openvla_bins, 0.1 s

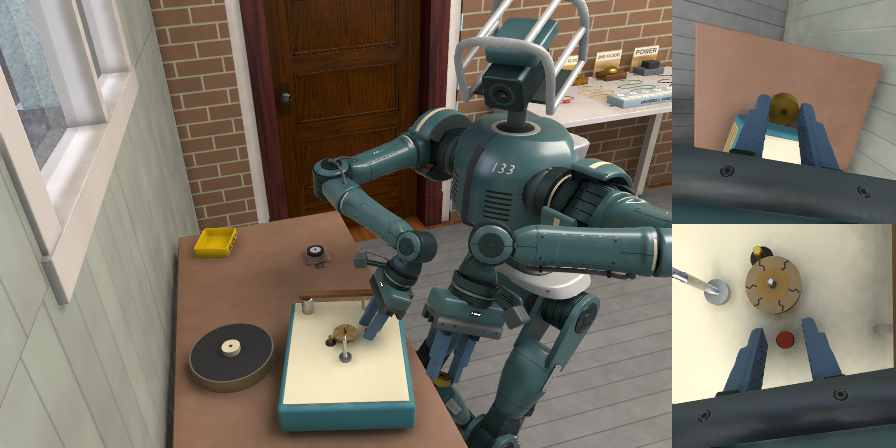R 66 214 1077, -43 82 38, -15 -48 86, 34. L 162 222 778, -28 94 19, -92 -21 -32, 27. Base. Camera 818, -6 -87 -50

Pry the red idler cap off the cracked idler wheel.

128 128 128 128 128 128 91 128 128 128 128 128 128 0 128 128 128
